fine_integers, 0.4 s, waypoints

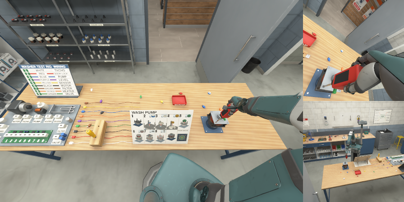R 538 25 326, 4 -13 -99, 98 20 1, 39, tips 11 20 126, 24 70 125, 3 77 126. Base. Head 35 56. Camera -4 214 915, 46 32 -83, 57 -82 0
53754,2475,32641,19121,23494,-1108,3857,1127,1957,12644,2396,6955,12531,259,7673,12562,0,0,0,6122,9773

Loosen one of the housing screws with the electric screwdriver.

53717,2526,33084,19141,23523,-1176,2395,1529,5871,11551,2177,5058,11865,455,5773,11968,0,0,-2,6106,9760
